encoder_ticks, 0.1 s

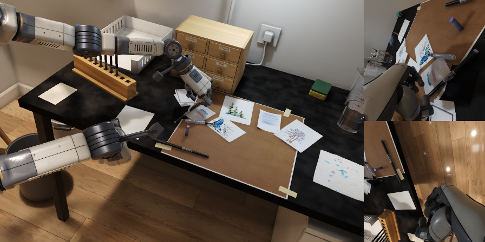R joints 73 2 -73 56 -76 74 -82, 436 179 139, -53 82 -21, 27 -7 -96, 12, tips 17 27 106, 17 66 107, 6 43 75, -10 40 66, -21 39 59. L joints 49 49 -17 32 64 -50 -62, 531 561 19, 8 33 -94, -97 26 1, 10, tips 18 -29 106, 18 -65 107, 6 -43 75, -10 -40 66, -21 -39 60. Torso joints 482. Camera 757 -354 712, -22 73 -64, 92 37 11
2879,2067,1219,2687,1188,2893,1114,12,17,27,106,17,66,107,6,43,75,-10,40,66,-21,39,59,2603,2610,1858,2417,2777,1477,1338,10,18,-29,106,18,-65,107,6,-43,75,-10,-40,66,-21,-39,60,482

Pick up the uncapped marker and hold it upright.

2843,2054,1234,2654,1210,2873,1106,13,17,27,107,17,66,108,6,44,75,-10,40,67,-21,39,59,2601,2611,1858,2419,2776,1477,1340,10,18,-29,106,18,-65,107,6,-43,75,-10,-40,67,-21,-39,60,482
